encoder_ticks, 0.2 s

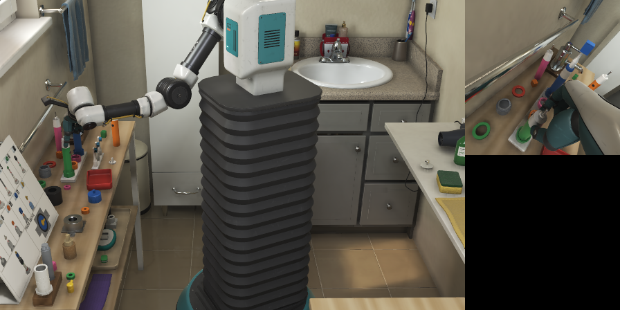R joints 36 -10 56 -47 -91 112, 571 -258 145, 25 -6 -97, -23 -97 0, 10, tips 17 30 124, 15 64 125, 6 45 63, -10 43 56, -22 42 50. Torso joints 426. Base. Camera 896 1701 1040, -39 -81 -44, -90 43 0
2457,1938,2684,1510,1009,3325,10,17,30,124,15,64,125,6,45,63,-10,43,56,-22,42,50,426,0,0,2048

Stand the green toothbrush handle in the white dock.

2457,1938,2683,1510,1009,3325,13,17,26,124,16,67,125,6,45,63,-11,42,56,-21,41,51,426,0,0,2048
